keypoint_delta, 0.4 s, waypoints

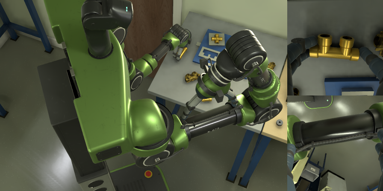R 131 952 532, 0 100 0, 94 0 33, 126, tips 0 -75 146, 12 74 147, -12 74 147. L 110 1631 1250, -6 100 3, 53 1 85, 72, tips 0 48 145, 12 -36 147, -12 -47 147. Base. Camera 2531, -5 85 52, 100 5 0

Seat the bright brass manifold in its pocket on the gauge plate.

R500500500500500500500500500 L500491499490500485511501519t500483499i500515498m500513499 B500500500
